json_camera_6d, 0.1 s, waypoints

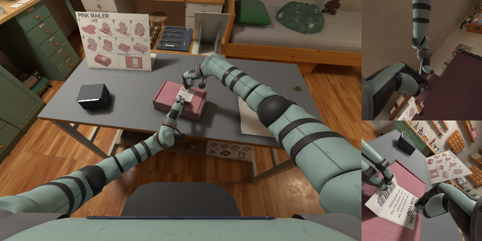R 34 -166 732, -6 51 86, -82 -52 25, 0, tips 12 35 104, 18 42 105, 3 43 105. L 3 -93 685, 22 -59 77, -25 73 63, 0, tips 13 -39 102, 18 -45 105, 3 -45 106. Base. Head 0 55. Camera 624, 0 -54 -84
{"right": {"position": [0.034, -0.166, 0.732], "rotation": [-0.576, 0.686, -0.444, -0.815, -0.520, 0.254], "gripper": 0.000, "thumb": [0.012, 0.035, 0.104], "index": [0.018, 0.042, 0.105], "middle": [0.003, 0.043, 0.105]}, "left": {"position": [0.003, -0.093, 0.685], "rotation": [0.943, 0.333, -0.013, -0.250, 0.733, 0.633], "gripper": 0.000, "thumb": [0.013, -0.039, 0.102], "index": [0.018, -0.045, 0.105], "middle": [0.003, -0.045, 0.106]}, "base": [0.000, 0.000, 0.000], "head": [0.002, 0.959]}

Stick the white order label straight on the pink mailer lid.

{"right": {"position": [0.034, -0.166, 0.731], "rotation": [-0.576, 0.686, -0.444, -0.815, -0.520, 0.254], "gripper": 0.000, "thumb": [0.012, 0.037, 0.103], "index": [0.018, 0.040, 0.104], "middle": [0.004, 0.042, 0.105]}, "left": {"position": [0.003, -0.094, 0.685], "rotation": [0.941, 0.337, -0.011, -0.257, 0.739, 0.622], "gripper": 0.000, "thumb": [0.013, -0.059, 0.092], "index": [0.016, -0.021, 0.090], "middle": [0.004, -0.033, 0.099]}, "base": [0.000, 0.000, 0.000], "head": [-0.005, 0.957]}
